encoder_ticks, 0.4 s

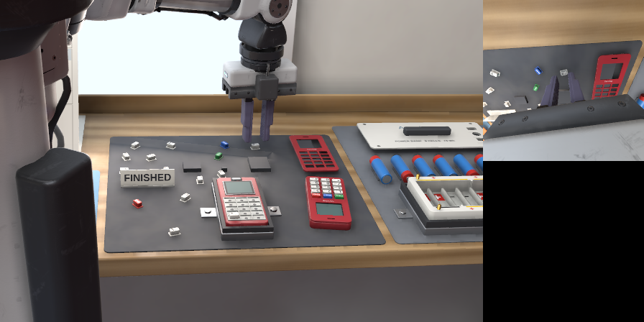R joints -33 98 107 65 75 79 -71, 884 25 31, 0 0 -100, 67 -74 0, 20. Torso joints 594. Base. Camera -142 -391 554, 82 35 -46, 42 -91 5
1670,3167,3260,2785,2900,2947,1241,20,594,0,0,2048

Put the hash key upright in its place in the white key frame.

1678,3152,3268,2770,2911,2933,1247,20,594,0,0,2048
